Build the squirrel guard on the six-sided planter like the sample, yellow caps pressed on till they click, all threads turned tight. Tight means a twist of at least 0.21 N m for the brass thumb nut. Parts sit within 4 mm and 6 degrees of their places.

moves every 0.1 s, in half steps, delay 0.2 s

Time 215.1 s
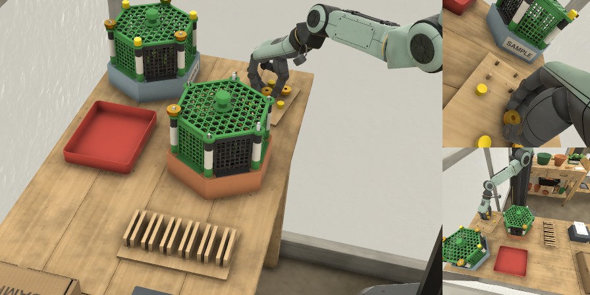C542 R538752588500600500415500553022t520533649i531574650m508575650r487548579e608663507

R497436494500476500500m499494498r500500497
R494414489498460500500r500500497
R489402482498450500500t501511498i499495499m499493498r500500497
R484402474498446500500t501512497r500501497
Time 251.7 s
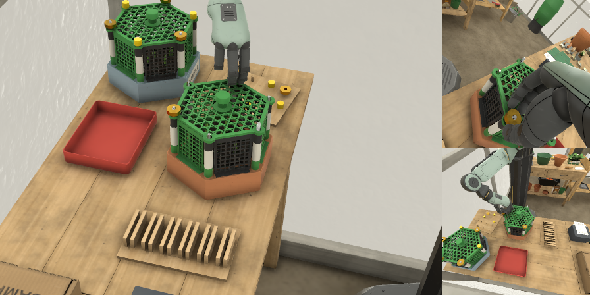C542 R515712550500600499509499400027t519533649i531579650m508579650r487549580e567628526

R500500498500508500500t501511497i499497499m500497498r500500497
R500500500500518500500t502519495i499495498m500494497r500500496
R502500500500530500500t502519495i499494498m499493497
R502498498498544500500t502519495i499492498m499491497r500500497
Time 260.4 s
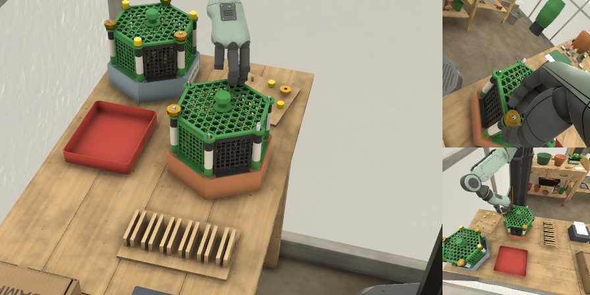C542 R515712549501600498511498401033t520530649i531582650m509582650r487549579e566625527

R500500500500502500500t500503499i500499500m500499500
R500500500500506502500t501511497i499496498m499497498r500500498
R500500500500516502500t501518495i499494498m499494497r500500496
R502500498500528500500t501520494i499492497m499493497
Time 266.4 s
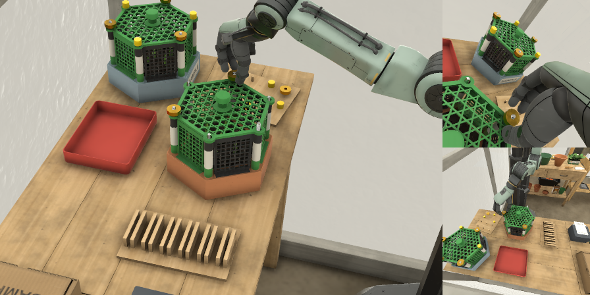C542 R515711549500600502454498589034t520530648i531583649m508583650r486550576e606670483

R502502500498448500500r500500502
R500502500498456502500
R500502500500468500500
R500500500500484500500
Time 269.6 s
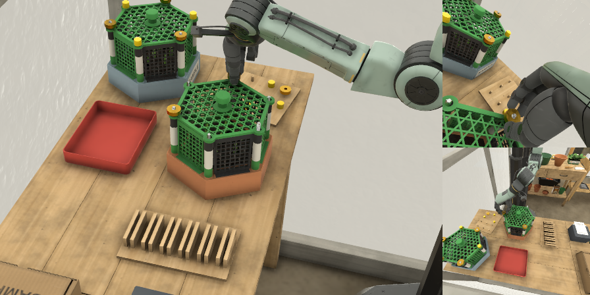C542 R515712549499600502514498599020t519537648i531576649m508575650r487549571e596666484

R500500502500554498500t502513497i499494499m500494498
R502500500500530498500i499495499r500501498
R502500500t503511497i499496499m500495498r500501499
Rt503509498i499497499m500496498
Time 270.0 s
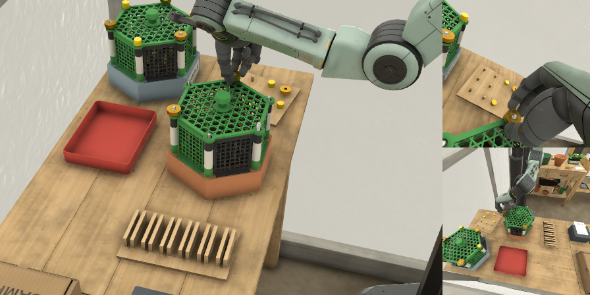C542 R514712549501600502555498583020t518536648i531576649m508575650r487551568e581659489

R502500500498500500500m500495498
Rt503511497
Ri499495499
Rt502509498i500496499m500496499
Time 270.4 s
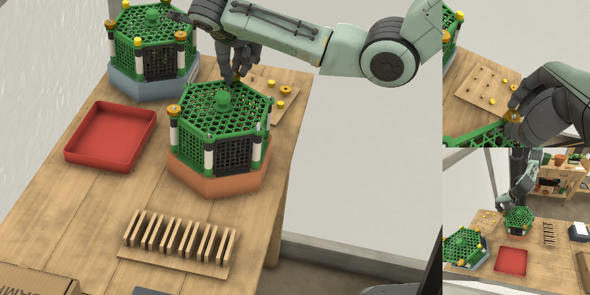C542 R515712549501600501557498582021t519536648i530577650m508575649r487551567e580658489

Rt501503500i500499500m500499500
R500502500t500499500i500501500m500501500
hold
R500496500t500499500i500501500m500501500
R500472500500498500500t500499500i500501500m500501500
R505448505500494500500t500497500i500503500m500503500
R527454530500484500500t500494500i500506500m500507500r500499504
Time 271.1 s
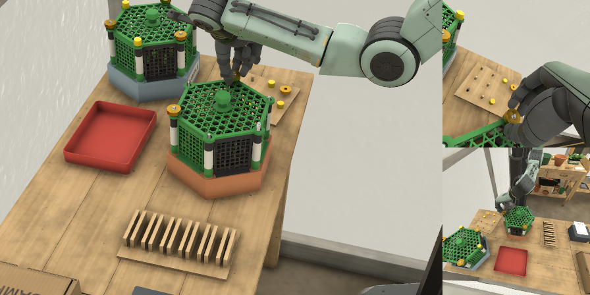C542 R515712549501600501557498582024t519534649i531578650m508576650r487551567e580658489

R550478557500472500500t501495500m500507500r500499506
R565518572500464502500i500503500r500499506
R567556576500464502500r500499507
R567572574500464500500r500499506
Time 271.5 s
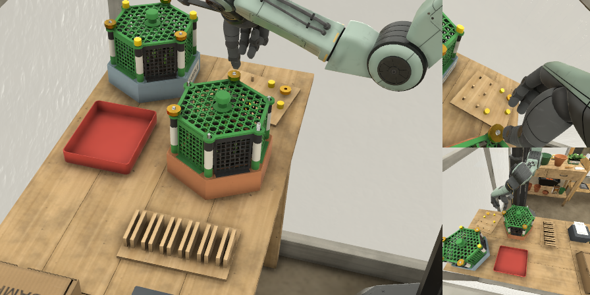C542 R520704556501600501546499589035t519529649i531583650m508582650r487550571e586661490

R565574574500464500500r500499505
R565576574500464502500
R567576574502464502500r500499501
R564580570502464502500
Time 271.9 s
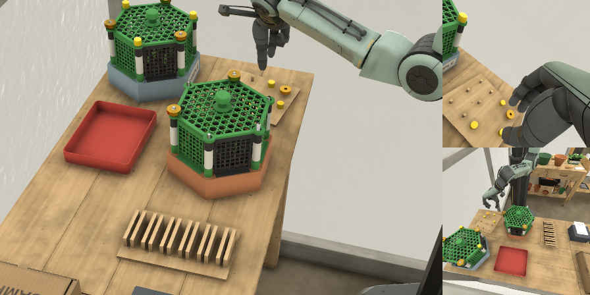C542 R535718573501600500519500598037t519528649i531584650m508584650r487549578e602667491

R557584561502466502500
R537578538502476502500
R515564516502486502500
R503538504502492500500
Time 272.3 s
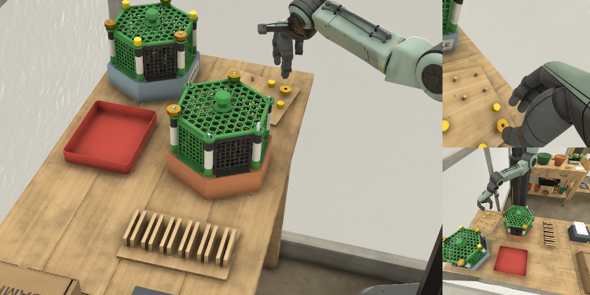C542 R548735588500600499492501600037t519528649i531584650m508584650r487548579e611669493

hold
hold
hold
R502516498
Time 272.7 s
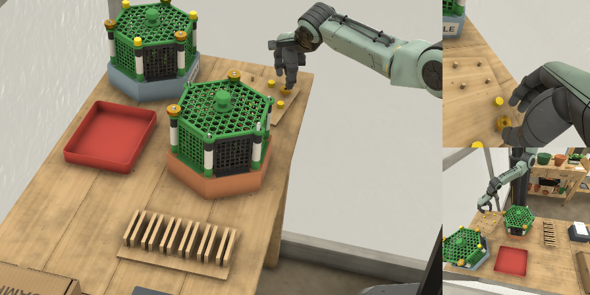C542 R550744590501600500484500599037t519528649i531584650m508584650r487548579e611668495

R504532497498502502500
R504536497
R500530500
R500518500
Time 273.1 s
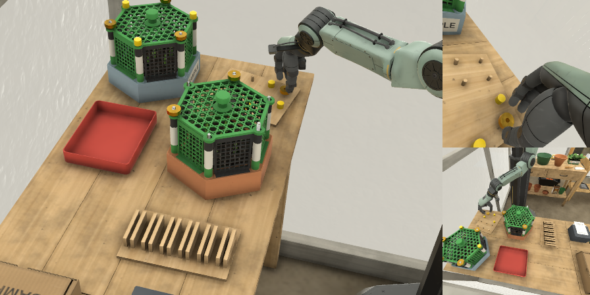C542 R551747590500600500485500599037t519528649i531584650m508584650r487548579e611668495

hold
hold
Rt500501500i500499500m500498500
Rt500505500i500496500m500495500
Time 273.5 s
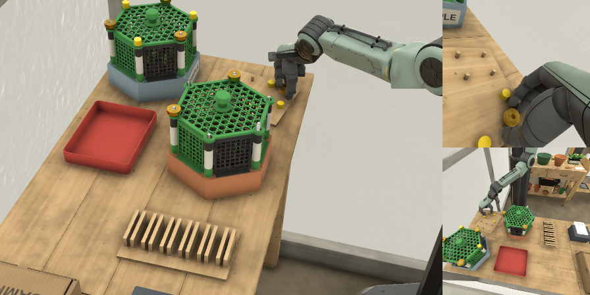C542 R551752590499600500485500599037t519528649i531584650m508584650r487548579e610668496

hold
Rt500504500i500496500m500495500
Rt500504500i500496500m500495500
Ri500496500m500495500
Rt500504500i500495500m500495500
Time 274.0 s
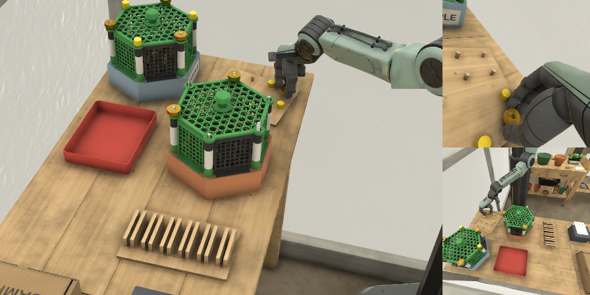C542 R551752590499600500485500599028t519533649i531580650m508579650r487548579e610668496

Rt500500499i499500500m500499500
Rt500505499i499499500m500498499
Rt501510498i499497499m500496498r500500497
R500496500500498500500t501514497i500494498m500494497r500500496
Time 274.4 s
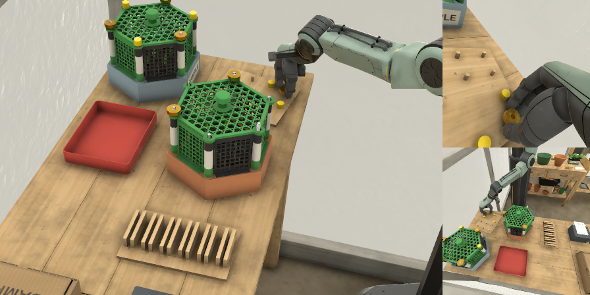C542 R551752590499600500485500599023t519534649i531577650m508575650r487548579e610668496

R500474500500492500500t501512497
R500450498500482500500t501512497i499493498m499493498r500500497
R498430490500470500500m499494498r500500497
R497422482500460500500r500500497
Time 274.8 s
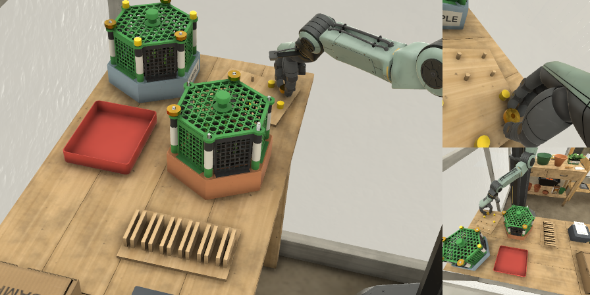C542 R551749590499600500483500598021t520536648i531577650m509575649r487548576e611668495

R491416469500452500500r500501497
R486416454500446500500t500513497r500501497
R482420442500444500500
R478426431498444500500r500501497
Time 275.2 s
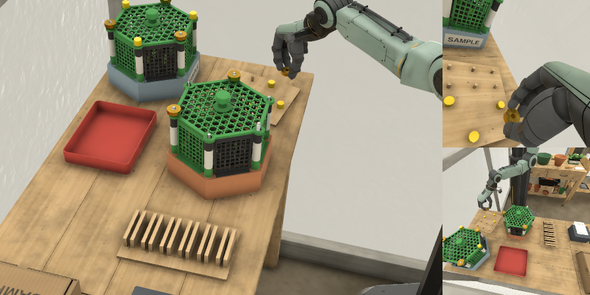C542 R550733585500600500455500589021t520536649i530577650m508574650r487549572e617670490

R477434423498444500500
R476440419498444500500
R473446413498444498500r500502499
R473450411498444498500
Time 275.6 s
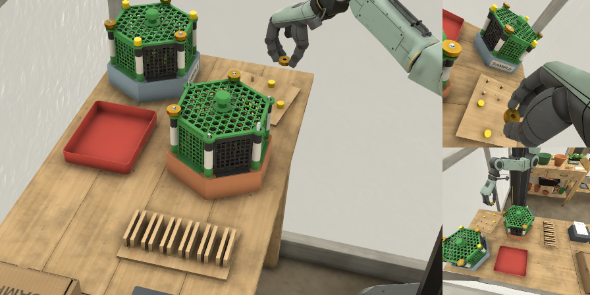C542 R545716571500600501422499562020t520536649i530577650m508574650r487550569e620672485

R473450411496444501500
R473452411496444501500
R473452411498446498500
R473452411498446498500
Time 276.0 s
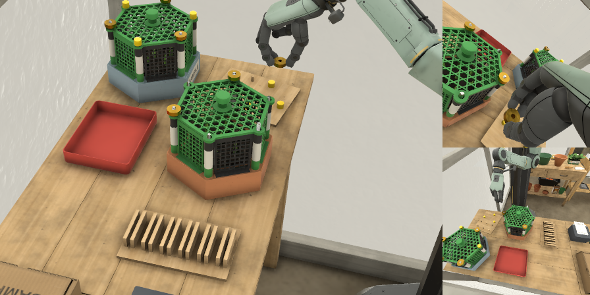C542 R540704551500600501403500524020t520536649i530577650m508574650r487552568e620672483

R473452409496444501500
R472456407496444501500
R470468408498444498500
R470482404498444498500
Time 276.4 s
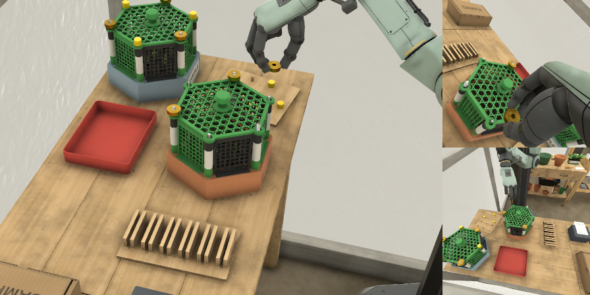C542 R534693532500600501402500482020t520536649i530577650m508574650r487552568e617671484

R473514413498444498500
R478554431498444498500
R487572456496454501500
R495566481496468501500
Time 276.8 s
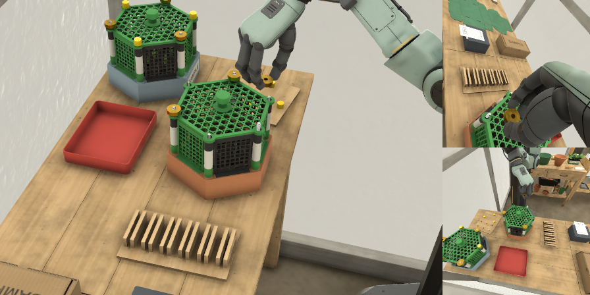C542 R528690512500600502418501442020t520536649i530577650m508574650r487552568e611670485

R499544494498480500500
R500518500
hold
Rt499512496
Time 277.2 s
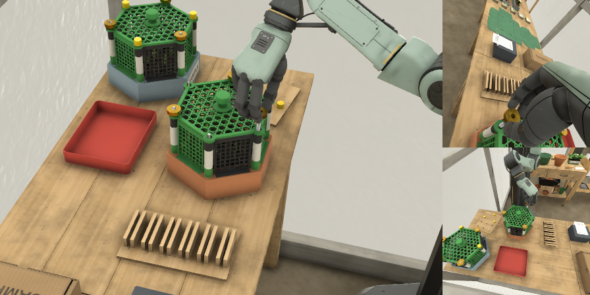C542 R526704505500600500437500422020t520536649i530577650m508574650r487552568e609670485

hold
R500506502500500498500
R499516504497500494500
R499520504
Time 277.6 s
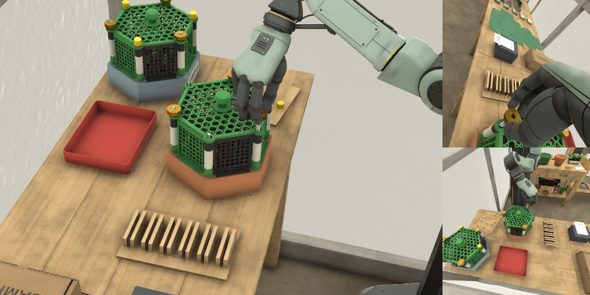C542 R526704505500600500437500422020t519536648i530576650m508574650r487552568e609670485

R498518502498500498500
R500512500
R500504500
hold
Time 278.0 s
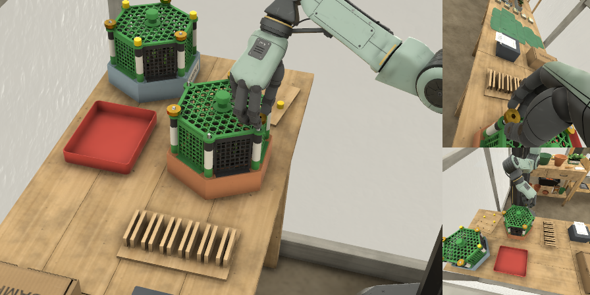C542 R526708506503600498437500422020t519536648i530576650m508574650r487552568e608670486

R502500500
hold
R500504500
R500510500
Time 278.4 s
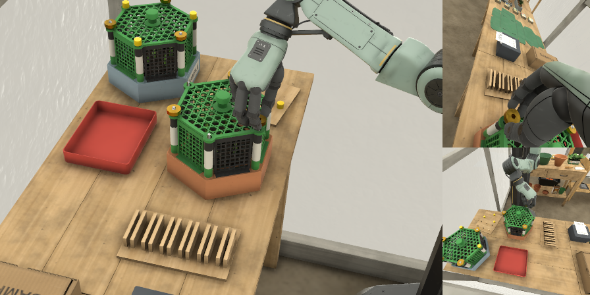C542 R526709506502600498437500422020t519536648i530576650m508574650r487552568e608670486

R500510500
R500508500
R502504500500512500500
R502500500500530500500
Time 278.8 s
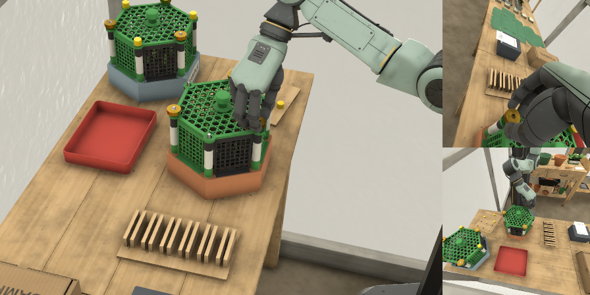C542 R526710506503600498437500422020t518536648i530576650m508574650r487552568e608670485

R502498500502552500500
R504498499502572500500t502512498
R504498499500580502500
R504500499500576502500
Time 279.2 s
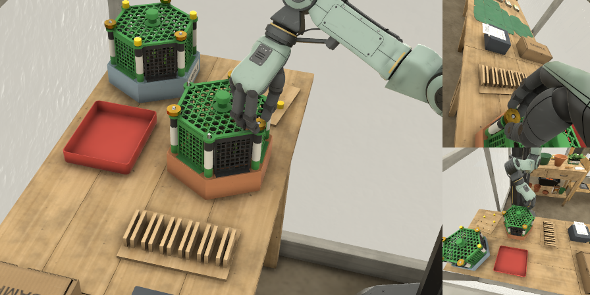C542 R526711506503600498421501438020t518536648i530576650m508575650r487552568e614671481

R504500499500570500500
R504500499500566500500
R504500497500560502500
R504500497502556502500
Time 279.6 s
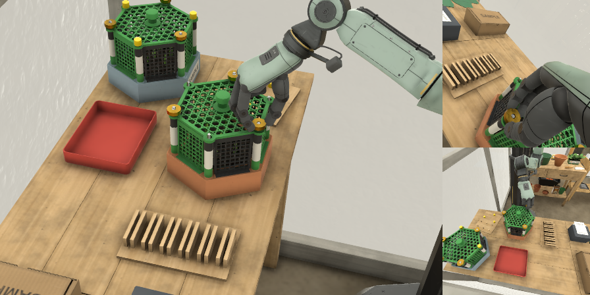C542 R527711506501600496400501492020t518537649i530577650m508575650r487552568e627673472

R502500498502554500500
R502500498500554500500
R502500498500554500500
R502500498500554500500
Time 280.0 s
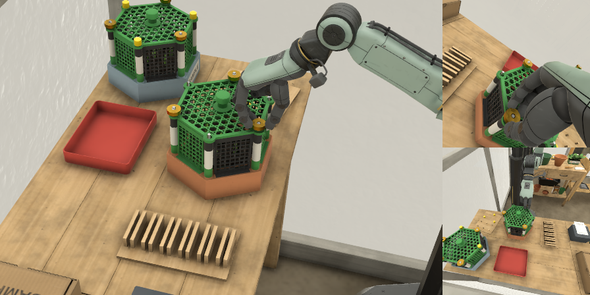C542 R527711506499600497407500536020t518537649i530577650m508575650r487552568e634673468

R502500498500556500500
R502500498500560498500
R502500498500564498500
R502500498500566498500
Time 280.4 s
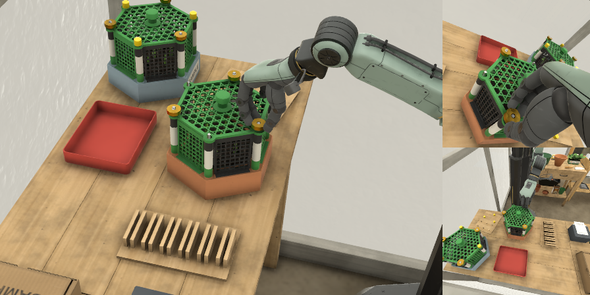C542 R527711506497600497430500571020t519537649i530577650m508575650r487552568e634673469

R501500496500572500500
R501500496500578500500
R500500498500576498500
R500500498500568498500
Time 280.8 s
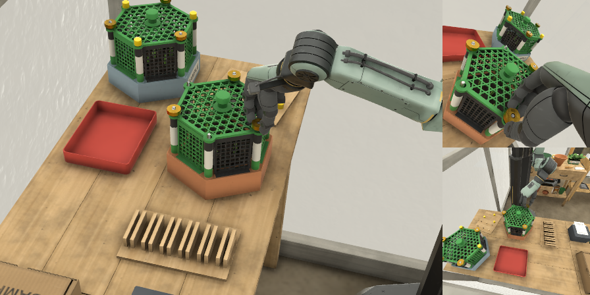C542 R527711505496600499475500597020t519537649i530577650m508575650r487552568e625673470

R500500498500552498500
R500500498500524498500
R502500500500506498500
R502500500
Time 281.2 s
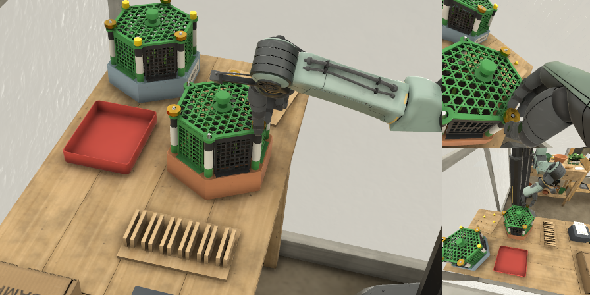C542 R527711505496600501525500597020t519537649i530577650m508575650r487552568e610671470

hold
Rt501507498i500495499m500496499
R502500500498498500500t500501500i500499500m500499500
R502500500500490500500t500499500i500501500m500501500
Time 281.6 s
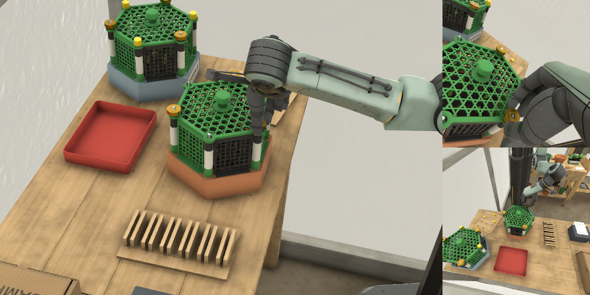C542 R527711505497600501528500596020t519537649i531577650m508575650r487552568e608671470

R500502500502474498500
R498504500502454498500t500499500i500501500m500501500
R496504501502432498500i500501500m500502500
R498502500502420498500t500496500i500504500m500505500
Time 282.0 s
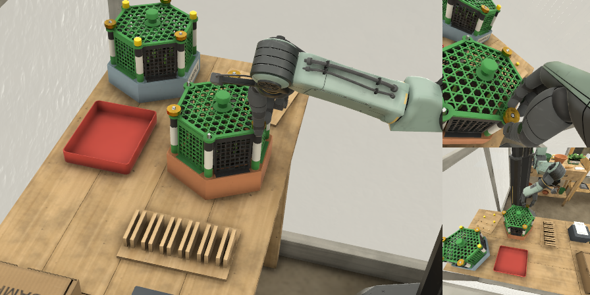C542 R527711505498600501514499599023t519535649i531579650m508576650r487552568e611672470

R500500500502420500500t500494500i500506500m500508500r500498505
R500500500502424502500i500504500m500507500r500497508
R500500500500430502500i500501500m500503500r500497508
R500498500500434502500i500499500r500499506
